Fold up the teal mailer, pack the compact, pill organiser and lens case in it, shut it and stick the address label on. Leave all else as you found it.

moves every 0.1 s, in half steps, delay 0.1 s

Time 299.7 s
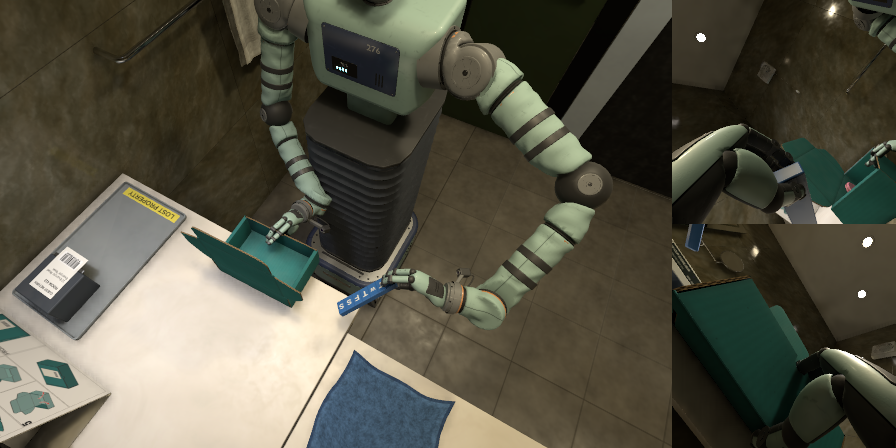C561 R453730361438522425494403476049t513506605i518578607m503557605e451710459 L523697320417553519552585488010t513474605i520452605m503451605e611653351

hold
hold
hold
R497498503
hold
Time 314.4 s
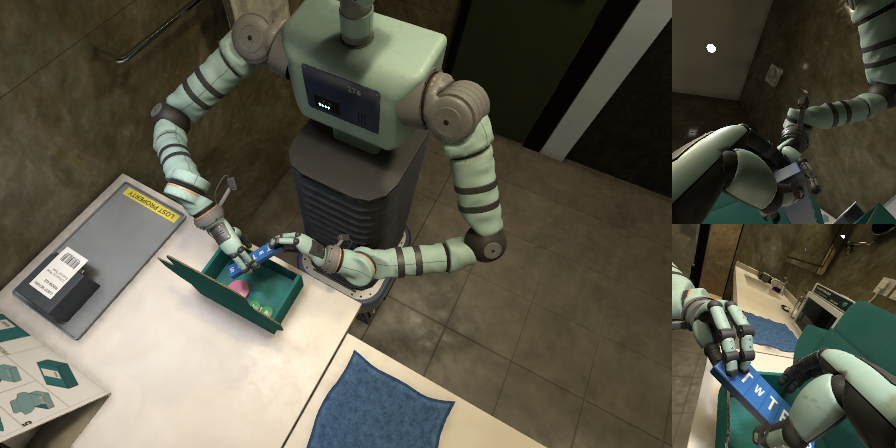C561 R447703339535594500537486408048t513509605i518569606m503570605e392681424 L461701345406531513531595496010t512473604i516451605m503451605e580702346

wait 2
Rt500503500i500498500m500497500
Rt500505500i500495500m500495500
Rm500495500
Rt500504500i500495500m500495500
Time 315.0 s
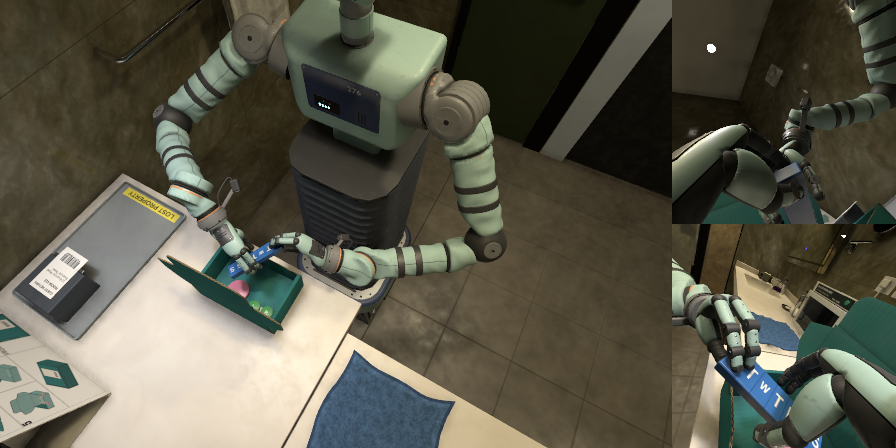C561 R448704339535594500537486408044t513511605i518567606m503568605e392683424 L461701345406531513531595496010t512473604i516451605m503451605e580702346

Rt500504500i500494500m500495500
R503498501t500504500m500495500
Rt500504500i500494500m500495500
Rt499504500i500494500m500495500
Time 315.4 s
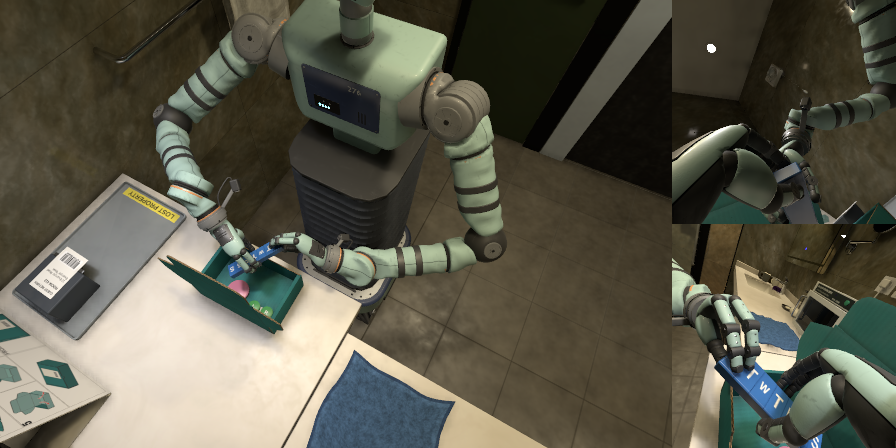C561 R448705339535594500537486408033t513516605i518561606m503561605e392683424 L461701345406531513531595496010t512473604i516451605m503451605e580702346

Rt499500500i500499500m500495500
Rt500503499i500497499m500499500
Rt501511498i500492498m500498499
Rt501519496i500488497m500496498
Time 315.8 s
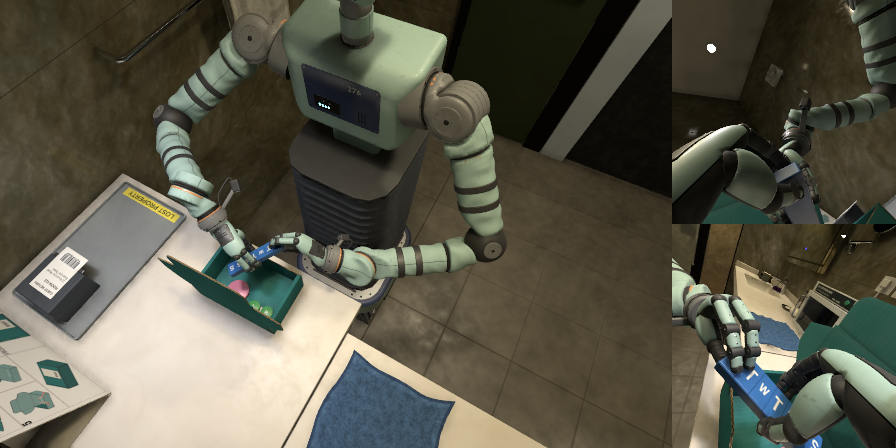C561 R448705339535594500537486408030t513516605i518558606m503558606e392683424 L461701345406531513531595496010t512473604i516451605m503451605e580702346

Rt501520495i499487496m500495498
Rt501520495i499486496m500494498
Rm500493498
hold
hold
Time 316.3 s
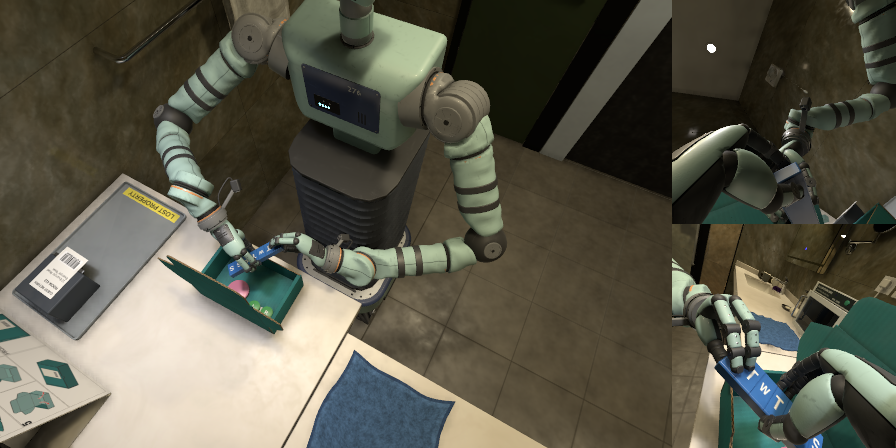C561 R448705339535594500537486408027t513518605i517558605m503558605e392683424 L461701345406531513531595496010t512473604i516451605m503451605e580702346

Lt501489497i500508497m500503499
Lt501500500i500501500m500501500
Lt500501500i500499500m500499500
Lt500501500i500498500m500498500
R501496502 Lt500501500i500498500m500497500
Lt500502500i500497500m500497500
Lt500507500i500491500m500492500
Li501491500m500492500
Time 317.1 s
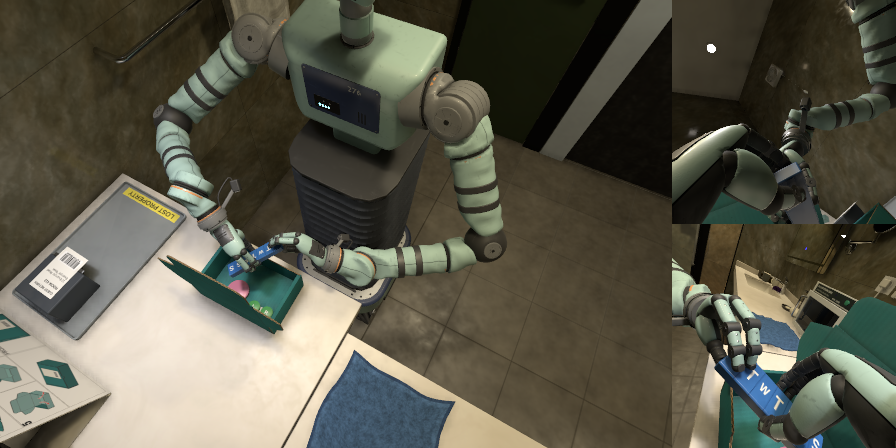C561 R448705339535594500537486408027t513518605i517557605m503557605e392683424 L461701345406531513531595496016t512476605i516448606m503447605e580702346

hold
hold
Lt501500500
hold
hold
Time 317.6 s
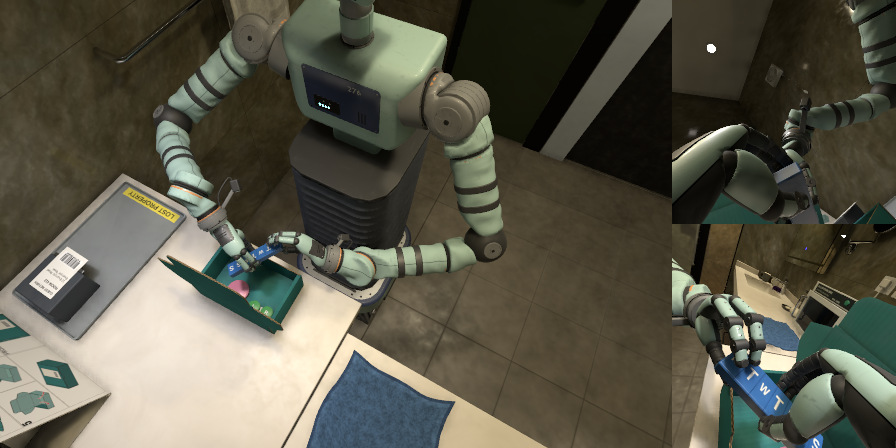C561 R448704339535594500537486408027t513518605i517557605m503557605e392683424 L461701345406531513531595496030t513482605i517439606m503439605e580702346

hold
L517492500
L544482496
L563478491
L568476487500500500500
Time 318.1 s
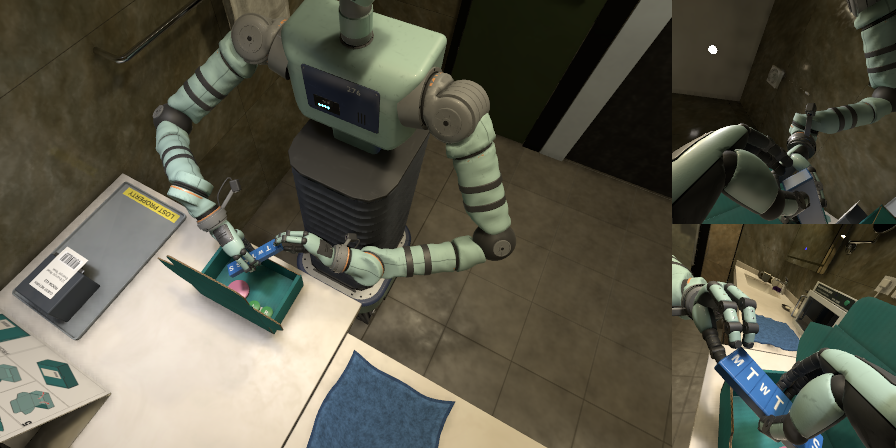C561 R448705339535594500537486408027t513518605i517557605m503557605e392683424 L467699344406531513531595496030t513482605i517439606m503439605e585700346

R503498501503508503500 L570474476500498496500t500497500i501503500m500503500
R502502499509522507500 L574474459498494490500t500493499i500505499m500502499
R501502497511530511500 L576476448497492486500t500497500i500503500m500502500
R500502496511530513500 L575476444498492484500t500496499i500503499m500501499
